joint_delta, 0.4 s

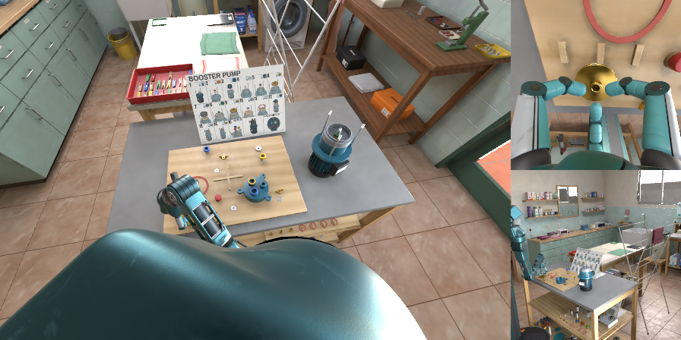R joints -74 11 114 20 -90 154, 151 390 42, 0 0 -100, 29 -96 0, 32, tips 0 -25 136, 21 12 137, -21 12 136. Torso joints 623. Base. Head 34 57. Camera 88 39 725, 45 31 -84, 56 -83 0

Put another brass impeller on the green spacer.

R501487475501535487501t500500500i499500500m500501500 B500500500
